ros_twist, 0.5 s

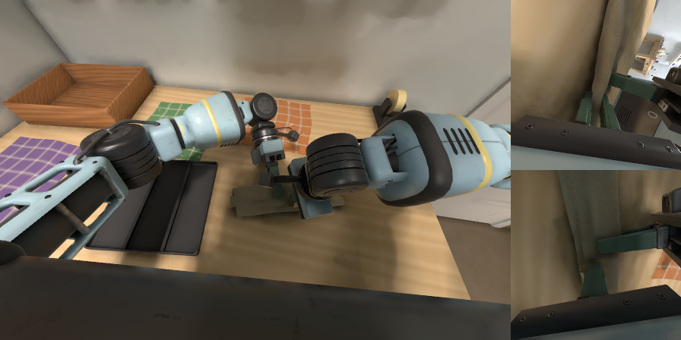R 413 -73 30, 25 7 -97, 92 28 26, 0. L 433 -29 22, -79 -28 -55, -52 -18 84, 15. Base. Head 5 55. Camera 207 6 431, 57 5 -82, 9 -100 0

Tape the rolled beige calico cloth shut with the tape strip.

right_twist: {linear: {x: 0.005, y: 0.001, z: 0.006}, angular: {x: -0.02, y: 0.02, z: 0.00}}
right_gripper: {position: 0.000}
left_twist: {linear: {x: 0.000, y: 0.000, z: 0.000}, angular: {x: 0.00, y: 0.00, z: 0.00}}
left_gripper: {position: 0.011}
cmd_vel: {linear: {x: 0.000, y: 0.000}, angular: {z: 0.000}}
head: {pan: 0.00, tilt: 0.00}
